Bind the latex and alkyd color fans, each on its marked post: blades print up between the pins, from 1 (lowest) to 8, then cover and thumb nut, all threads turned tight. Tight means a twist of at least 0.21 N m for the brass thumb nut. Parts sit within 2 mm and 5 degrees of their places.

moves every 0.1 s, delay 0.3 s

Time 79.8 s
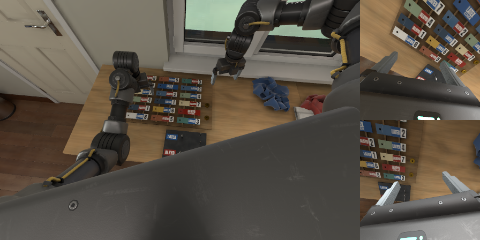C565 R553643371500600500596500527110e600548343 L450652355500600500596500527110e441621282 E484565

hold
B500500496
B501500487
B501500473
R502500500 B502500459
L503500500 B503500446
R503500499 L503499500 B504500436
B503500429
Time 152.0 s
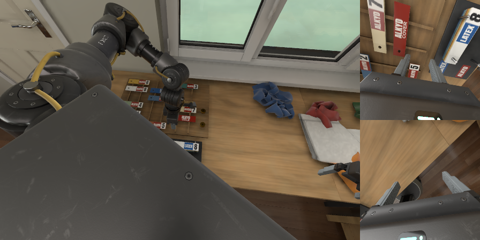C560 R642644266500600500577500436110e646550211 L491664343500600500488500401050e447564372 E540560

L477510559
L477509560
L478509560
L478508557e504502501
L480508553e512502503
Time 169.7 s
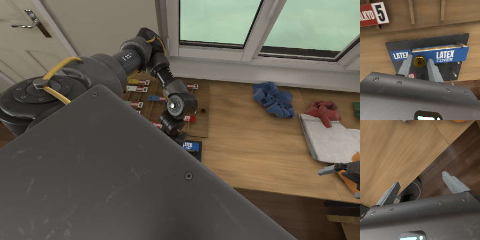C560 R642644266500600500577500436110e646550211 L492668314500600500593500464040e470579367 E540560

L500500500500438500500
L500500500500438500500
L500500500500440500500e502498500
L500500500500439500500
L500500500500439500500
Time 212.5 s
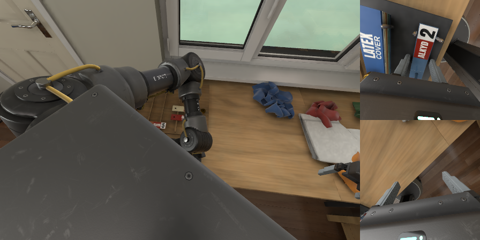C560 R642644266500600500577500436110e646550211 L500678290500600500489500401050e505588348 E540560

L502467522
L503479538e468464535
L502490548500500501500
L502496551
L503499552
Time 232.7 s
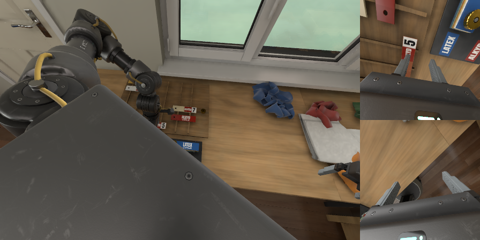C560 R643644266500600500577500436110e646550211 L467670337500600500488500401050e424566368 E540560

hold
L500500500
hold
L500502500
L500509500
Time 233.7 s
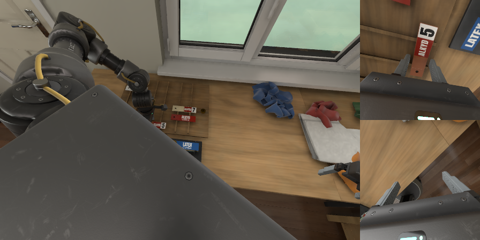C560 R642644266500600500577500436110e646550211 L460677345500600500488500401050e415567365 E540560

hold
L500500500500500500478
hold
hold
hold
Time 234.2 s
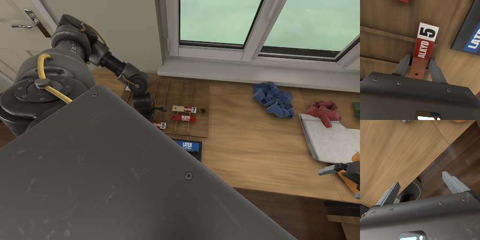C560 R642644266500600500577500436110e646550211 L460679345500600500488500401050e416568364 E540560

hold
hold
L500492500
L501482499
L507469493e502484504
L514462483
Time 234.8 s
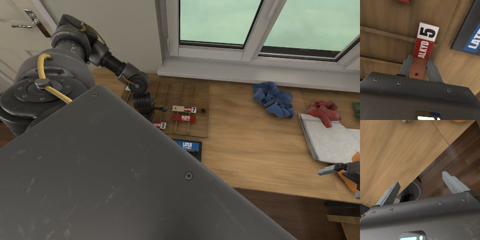C560 R642644266500600500577500436110e646550211 L460679345500600500488500401037e416568364 E540560

L527468469
L538480456
L544492449e596516518
L545498447
L542499450
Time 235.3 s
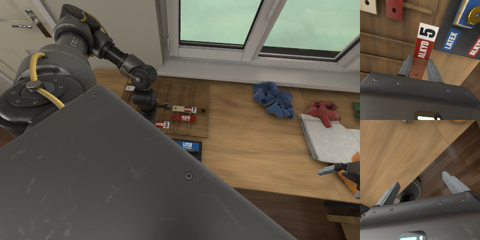C560 R643644266500600500577500436110e646550211 L468664336501600500488500401037e421563368 E540560

L538500453
L535500455
L531500456e594503464
L526500455e589498456
L520501456e575501452
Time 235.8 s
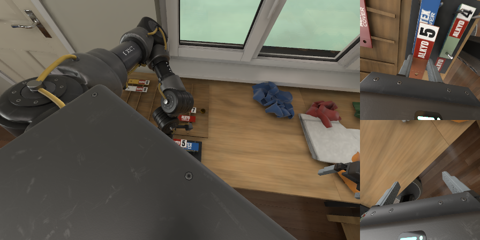C560 R642644266500600500577500436110e646550211 L487663313500600500488500401037e472572369 E540560

L512505466
L505509481
L501508493
hold
hold
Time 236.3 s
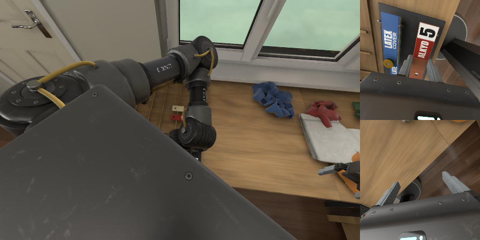C560 R642644266500600500577500436110e645550212 L499664291500600500488500401037e512575349 E540560

hold
hold
hold
L499502501
L499504500
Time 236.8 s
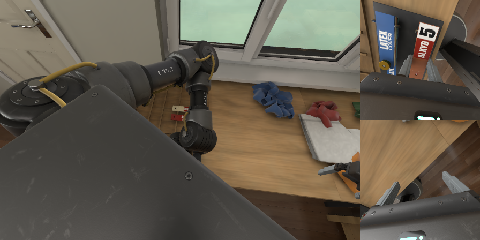C560 R642644266500600500577500436110e646550211 L499666290500600500488500401037e513577346 E540560

L500507500
L500508500
L500510500
L500513500
L500514500
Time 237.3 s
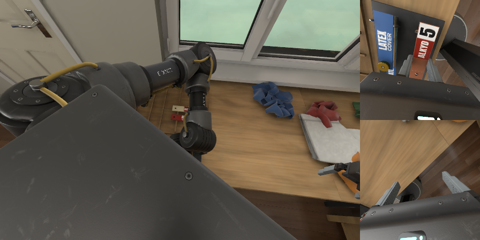C560 R642644266500600500577500436110e646550211 L499668290500600500488500401037e512578347 E540560

L500514500
L500510500
L500507500
hold
hold
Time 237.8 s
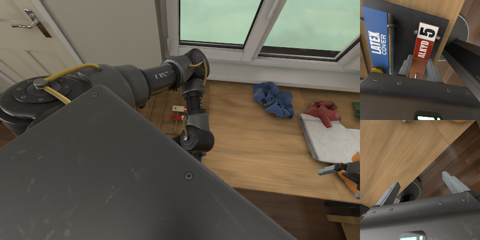C560 R642644266500600500577500436110e646550211 L499674290500600500488500401037e508584348 E540560

hold
L500500500500500500513
hold
hold
hold
L500499500
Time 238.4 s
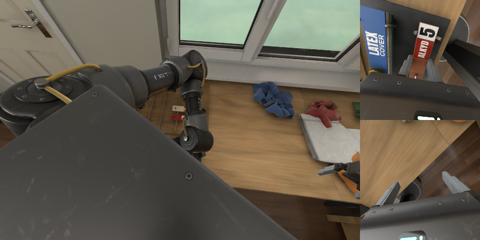C560 R642644266500600500577500436110e646550211 L499675290500600500488500401042e506586348 E540560

L499492500
L499483501
L499470505
L497464512
L490474527
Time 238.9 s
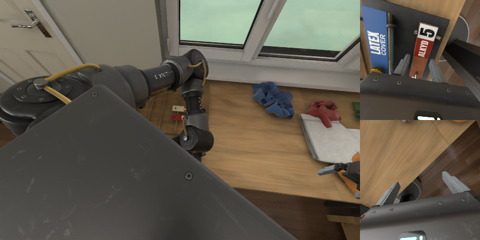C560 R642644266500600500577500436110e646550211 L499674290500600500488500401050e507585348 E540560

L482490541
L476499548
L474501549e415486541
L473500550
L473500552e397488522
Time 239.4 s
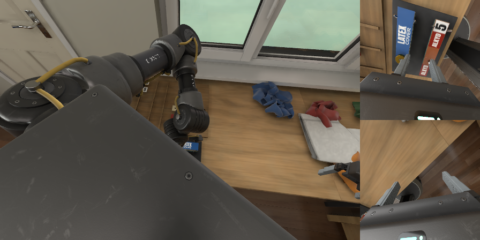C560 R642644266500600500577500436110e645550212 L495662301500600500488500401050e499572359 E540560

L470502556e391491510
L467504560
L466506561
L467506561
L468507561
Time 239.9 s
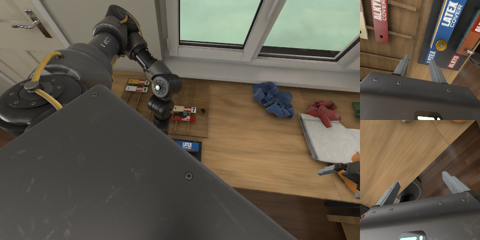C560 R642644266500600500577500436110e646550211 L480662330500600500488500401050e450566373 E540560

L468507560
L467507561e470490489
L467507561
L468507562
L468507560
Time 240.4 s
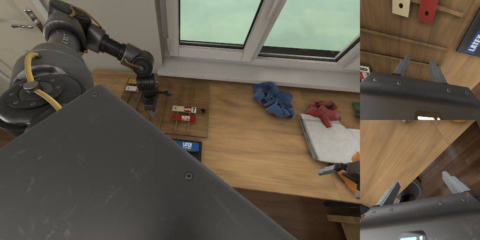C560 R642644266500600500577500436110e646550211 L463666361500600499488499401050e416560366 E540560

L468507560
L468507560e511504505
L468507560e520506509
L469507560e528509510
L471506555e532518510
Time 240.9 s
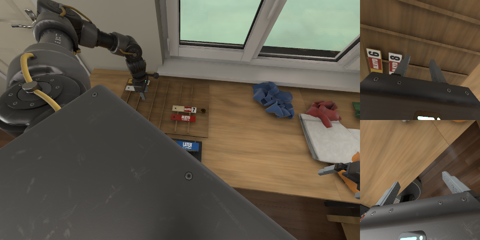C560 R642644266500600500577500436110e646550211 L448669390500600499488499401050e411558364 E540560

L475506548e536527508
L480505536
L488504524
L495502513
hold
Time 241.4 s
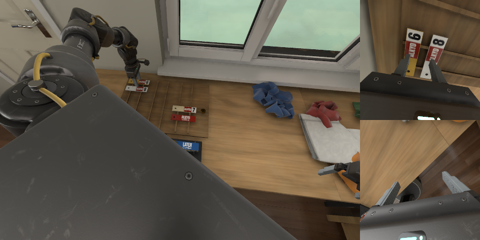C560 R642644266500600500577500436110e646550211 L431673421501600499488499401050e425566368 E540560

hold
hold
L500509500
L500516500
L501515499
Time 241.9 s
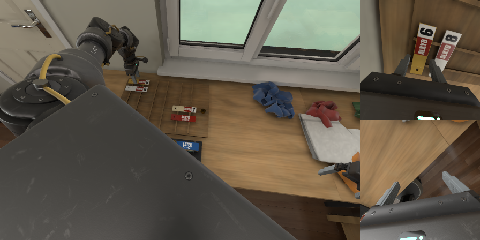C560 R642644266500600500577500436110e646550211 L429673426500600500488500401050e433572369 E540560

L500508500
hold
hold
hold
L501500500500500500478
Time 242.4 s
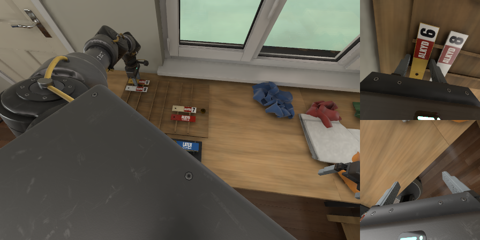C560 R642644266500600500577500436110e646550211 L429679425500600500488500401050e437578368 E540560

hold
hold
hold
hold
hold
hold
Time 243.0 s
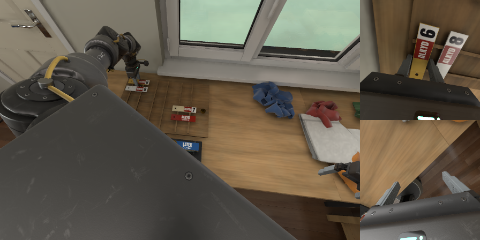C560 R642644266500600500577500436110e646550211 L429679426500600500488500401038e437578368 E540560

hold
L500492500
L500483498
L503469492
L509462481
L518466465
L526478451
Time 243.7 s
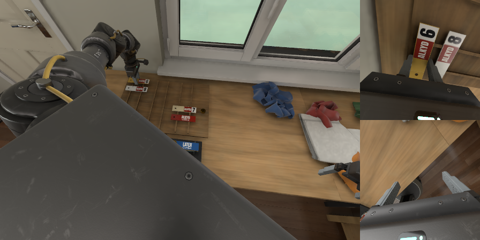C560 R642644266500600500577500436110e646550211 L429676425500600500488500401037e434574368 E540560

L531490443
L533496440
L533500438
L533501439
L533501438
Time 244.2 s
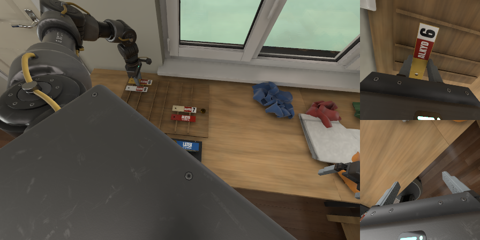C560 R642644266500600500577500436110e646550211 L439662407500600501488501401037e412558365 E540560

L533501437
L533501438e514504507
L534501438
L533500439
L532500438
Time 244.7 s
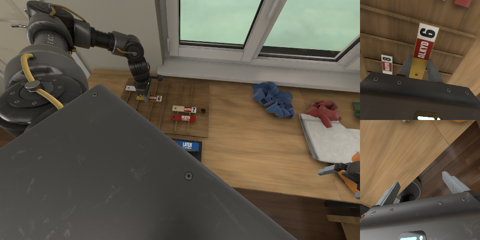C560 R642644266500600500577500436110e646550211 L456662376500600501488501401037e407558362 E540560

L532500439
L533500439e565517515
L533500439e580517512
L533500440e592518505
L531500442e599517496
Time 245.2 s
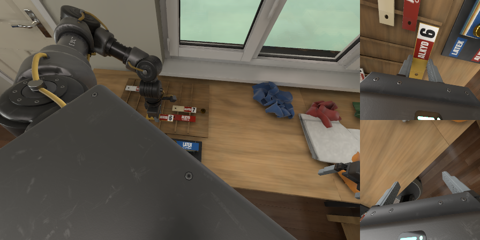C560 R642644266500600500577500436110e646550211 L472662344500600500488500401037e424565368 E540560

L528500446e603510486
L526500450e602504475
L525500452e595503465
L522500453e589499456
L519500455e578498450
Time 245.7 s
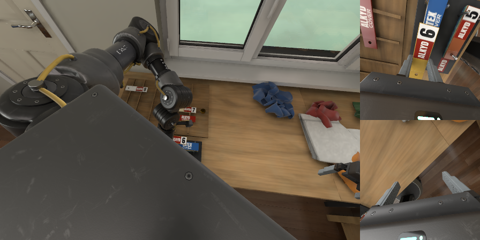C560 R642644266500600500577500436110e646550211 L489662314500600500488500401037e471573369 E540560

L513505466e551504461
L506510481
L501508493
L499503499
hold
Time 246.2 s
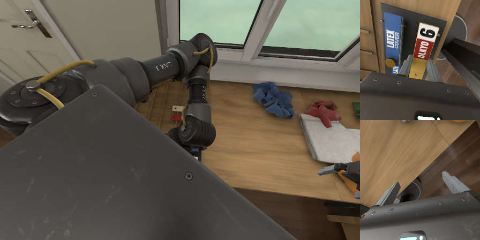C560 R642644266500600500577500436110e645550211 L499663292500600500488500401037e513574348 E540560

hold
hold
hold
L499502501
L499505500
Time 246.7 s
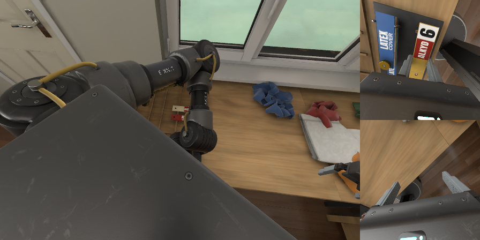C560 R642644266500600500577500436110e646550211 L500665290500600500488500401037e514576346 E540560

L500507500
L500508500
L500509500
L500511500
L500512500
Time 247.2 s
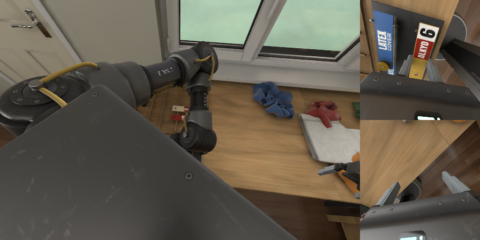C560 R642644266500600500577500436110e646550211 L500667290500600500488500401037e513578346 E540560

L500512500
L499509500
L500506500
L500502500
hold
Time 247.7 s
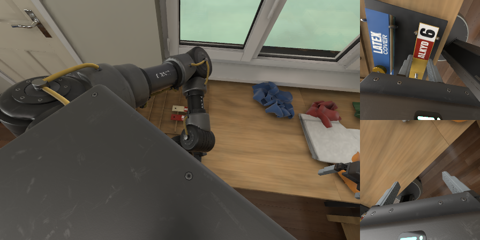C560 R642644266500600500577500436110e646550211 L500673290500600500488500401037e509583347 E540560

L500500500
hold
L500500500500500500513
hold
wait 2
L500499500
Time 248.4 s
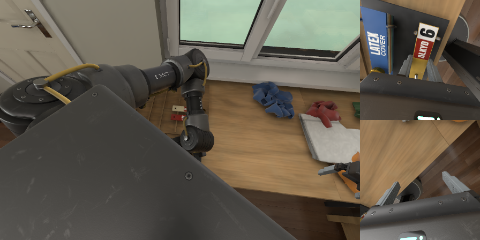C560 R642644266500600500577500436110e646550211 L500674290500600500488500401037e508584348 E540560

L499493500
L500485502
L501475510
L501470520
L501476535
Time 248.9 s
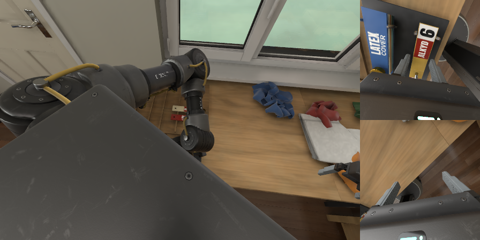C560 R642644266500600500577500436110e646550211 L500673290500600500488500401050e508583347 E540560

L501487546
L501496552
L501500553
L502502556e439482525
L503504561e443482519
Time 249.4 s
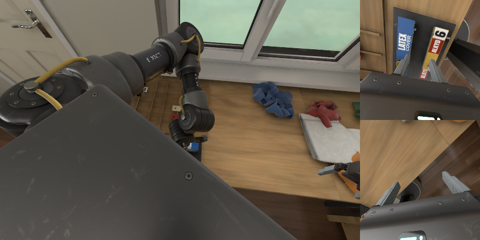C560 R642644266500600500577500436110e645550211 L500662303500600500488500401050e498569360 E540560

L503507563
L503511565
L502515565
L502517565
L502517560
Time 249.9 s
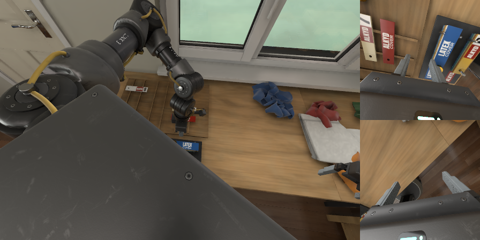C560 R642644266500600500577500436110e646550211 L501663330500600500488500401050e468561372 E540560

L503515553
L502511538e495509499
L501507523
L499503511
hold
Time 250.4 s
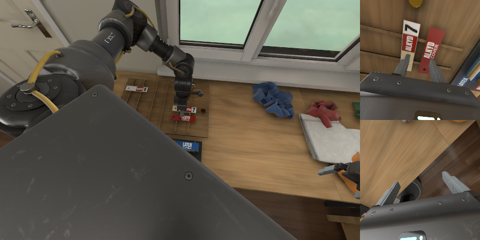C560 R642644266500600500577500436110e646550211 L502671362500600499488499401050e457562373 E540560

L500500500
hold
L500502499
L500509499
L499515500
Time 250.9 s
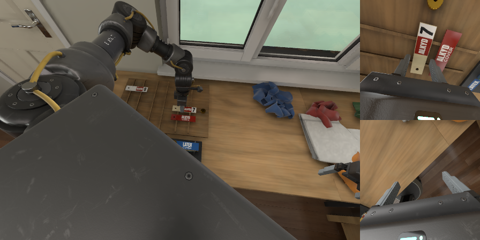C560 R642644266500600500577500436110e646550211 L503673371500600500488500401050e456564373 E540560

L499513500
L500507500
hold
hold
L500500500500500500478
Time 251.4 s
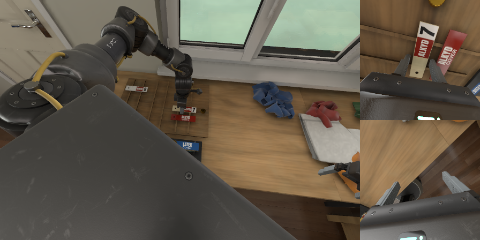C560 R642644266500600500577500436110e646550211 L502678371500600500488500401050e457567372 E540560

L500500500
hold
hold
hold
hold
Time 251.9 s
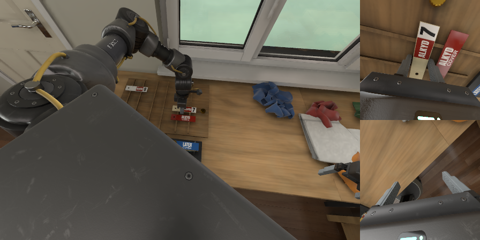C560 R642644266500600500577500436110e646550211 L503679371500600500488500401038e458567372 E540560

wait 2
L500492500
L500483498
L500470491
L499463480e492475504
L498467462
L497479445
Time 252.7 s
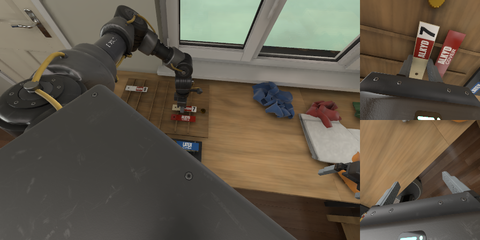C560 R642644266500600500577500436110e646550211 L503675371500600500488500401037e457565372 E540560

L497491434
L497497432
L497500431e536513495
L498500433e546515491
L498500436e552517487
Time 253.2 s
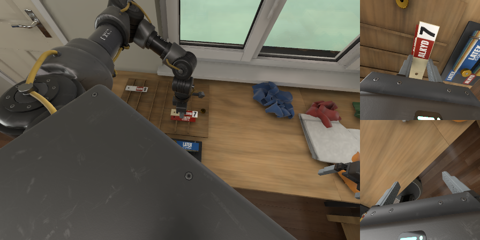C560 R642644266500600500577500436110e646550211 L502662350500600501488501401037e457559373 E540560

L497500440e557518481
L497500444
L498500447
L498502449e569513460
L498504453e569507453
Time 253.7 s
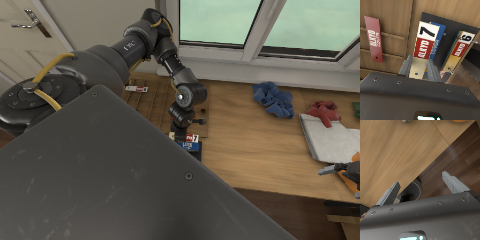C560 R642644266500600500577500436110e646550211 L500662316500600500488500401037e480567368 E540560

L498506466
L499507480
L499506492
L499503498
hold
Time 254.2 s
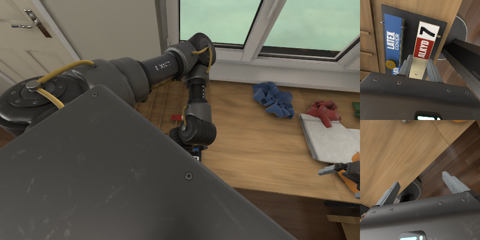C560 R642644266500600500577500436110e645550211 L499664292500600500488500401037e512574349 E540560

hold
L500502500
L500504501
L499507501
L499508501
